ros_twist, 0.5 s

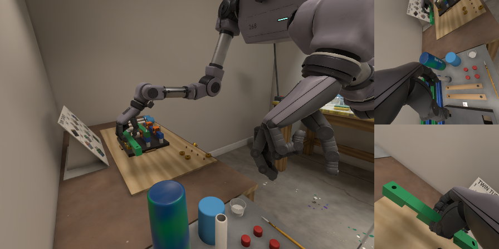R 565 -308 164, 1 0 -100, 100 0 1, 18, tips 15 30 124, 22 63 125, 5 63 125, -12 42 57, -28 39 52. L 450 343 298, 4 37 -93, -52 80 30, 65, tips 15 -7 125, 24 -86 125, 5 -87 125, -11 -40 66, -27 -37 60. Base. Camera 727 463 466, -49 -81 -32, -85 53 -5

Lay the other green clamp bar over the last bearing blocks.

right_twist: {linear: {x: -0.098, y: -0.196, z: 0.024}, angular: {x: -0.01, y: 0.01, z: 0.00}}
right_gripper: {position: 0.003}
right_thumb: {thumb_x: 0.000, thumb_y: 0.000, thumb_z: 0.000}
right_index: {index_x: 0.000, index_y: 0.000, index_z: 0.000}
right_middle: {middle_x: 0.000, middle_y: 0.000, middle_z: 0.000}
right_ring: {ring_x: 0.000, ring_y: 0.000, ring_z: 0.000}
right_little: {little_x: 0.000, little_y: 0.000, little_z: 0.000}
left_twist: {linear: {x: 0.000, y: 0.000, z: 0.000}, angular: {x: 0.00, y: 0.00, z: 0.00}}
left_gripper: {position: 0.065}
left_thumb: {thumb_x: 0.000, thumb_y: 0.000, thumb_z: 0.000}
left_index: {index_x: 0.000, index_y: 0.000, index_z: 0.000}
left_middle: {middle_x: 0.000, middle_y: 0.000, middle_z: 0.000}
left_ring: {ring_x: 0.000, ring_y: 0.000, ring_z: 0.000}
left_little: {little_x: 0.000, little_y: 0.000, little_z: 0.000}
cmd_vel: {linear: {x: 0.000, y: 0.000}, angular: {z: 0.000}}
